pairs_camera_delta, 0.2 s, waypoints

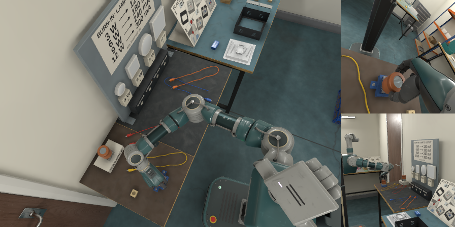R -57 310 1077, 7 43 90, 69 63 -35, 56, tips 16 11 124, 24 81 125, 7 82 126, -10 40 66, -21 39 60. Base. Camera 1185, -7 -42 -91

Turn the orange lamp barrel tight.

position x=+0 y=+0 z=+0 rotation rx=-1.2 ry=-9.8 rz=-21.1 grip=-4 thumb thumb_x=-1 thumb_y=-1 thumb_z=+0 index index_x=+0 index_y=-5 index_z=+0 middle middle_x=+0 middle_y=-5 middle_z=+0 ring ring_x=+0 ring_y=+0 ring_z=+0 little little_x=+0 little_y=+0 little_z=+0 | base forward=+0 left=+0 turn_left=+0.0
